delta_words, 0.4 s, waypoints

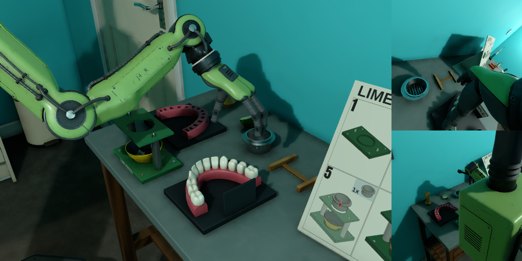R 61 458 797, 0 100 0, 89 0 -46, 96, tips 15 -9 124, 21 104 125, 4 104 125, -13 105 122. Base. Camera 589, -4 51 86, 100 7 0

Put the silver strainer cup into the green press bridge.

R right 59 down 61 away 94 ccw 24t500499500i500500500m500500500r500500500
